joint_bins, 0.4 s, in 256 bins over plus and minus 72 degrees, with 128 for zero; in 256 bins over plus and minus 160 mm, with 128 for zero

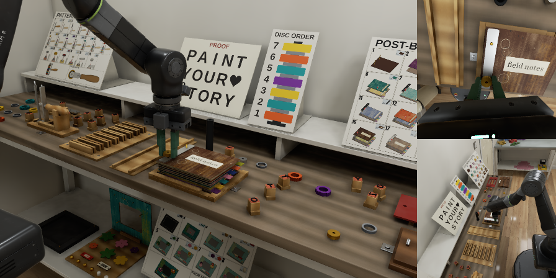R joints 18 40 90 0 50 156, 499 -210 69, 0 0 -100, 11 -99 0, 23. Torso joints 458. Base. Camera -243 -716 462, 82 43 -37, 47 -88 2

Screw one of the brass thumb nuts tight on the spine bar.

128 128 128 128 128 142 77 128 128 128 128
